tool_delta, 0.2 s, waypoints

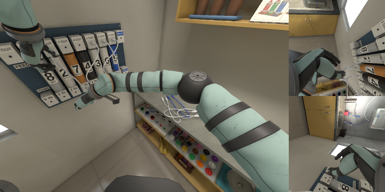R -286 332 315, -55 66 50, -67 0 -74, 19, tips 13 18 104, 13 61 105, 5 37 62. L -332 133 343, -14 57 81, 43 -70 56, 25, tips 13 -20 105, 18 -58 105, 3 -58 105. Base. Head 4 40. Camera 1501, 0 67 75, 100 0 0

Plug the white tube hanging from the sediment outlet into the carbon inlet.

R501499481500500500509t500494500i500506500m500500500 L500500500500500500499t500500500i501500500m500500500 B500500500 E499500
